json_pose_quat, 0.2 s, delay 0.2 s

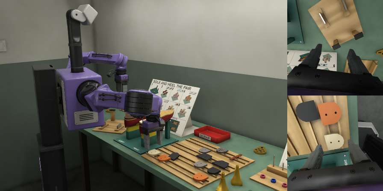R 341 -247 64, 0 0 -100, -97 -24 0, 66. L 360 260 211, 0 0 -100, -14 99 0, 68. Base. Camera -201 -1443 621, 37 90 -23, 92 -39 -3
{"right": {"position": [0.341, -0.247, 0.064], "rotation": [0.001, 0.786, -0.618, 0.000], "gripper": 0.066}, "left": {"position": [0.360, 0.260, 0.211], "rotation": [0.000, 0.070, -0.998, -0.002], "gripper": 0.068}, "base": [0.000, 0.000, 0.000]}

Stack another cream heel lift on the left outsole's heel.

{"right": {"position": [0.341, -0.247, 0.038], "rotation": [0.000, 0.785, -0.619, 0.000]}}
